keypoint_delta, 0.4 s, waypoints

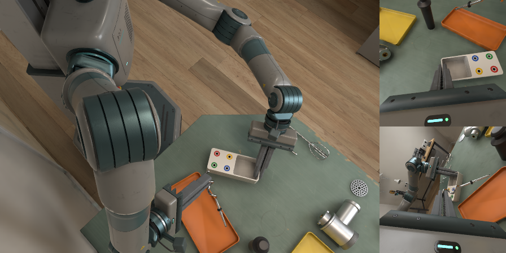R 45 813 177, 64 44 62, -6 84 -54, 6. L 219 943 230, -15 81 -57, -97 0 25, 3. Camera 1773, 1 93 38, 100 -1 0

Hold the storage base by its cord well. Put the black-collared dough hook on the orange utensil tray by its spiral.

R462555500491552469497531464 L500500500504499499495499502
